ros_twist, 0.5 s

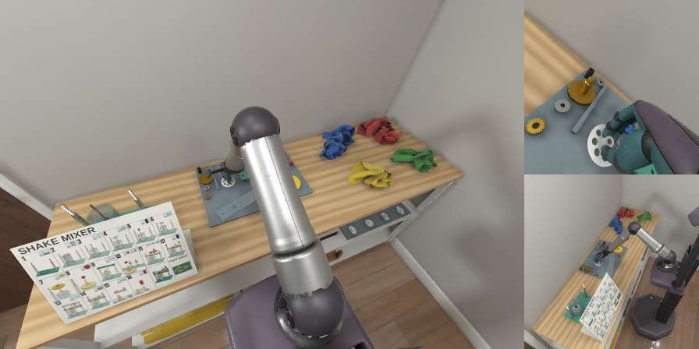R 668 35 64, 0 0 -100, 100 4 0, 10, tips 15 34 124, 24 58 125, 7 59 125, -10 41 57, -21 41 52. Base. Camera 16 125 832, 61 -25 -75, -37 -93 0

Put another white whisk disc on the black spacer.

twist: {linear: {x: 0.023, y: 0.193, z: 0.067}, angular: {x: -0.01, y: 0.01, z: 0.15}}
gripper: {position: 0.000}
thumb: {thumb_x: 0.000, thumb_y: 0.000, thumb_z: 0.000}
index: {index_x: 0.000, index_y: 0.000, index_z: 0.000}
middle: {middle_x: 0.000, middle_y: 0.000, middle_z: 0.000}
ring: {ring_x: 0.000, ring_y: 0.000, ring_z: 0.000}
little: {little_x: 0.000, little_y: 0.000, little_z: 0.000}
cmd_vel: {linear: {x: 0.000, y: 0.000}, angular: {z: 0.000}}
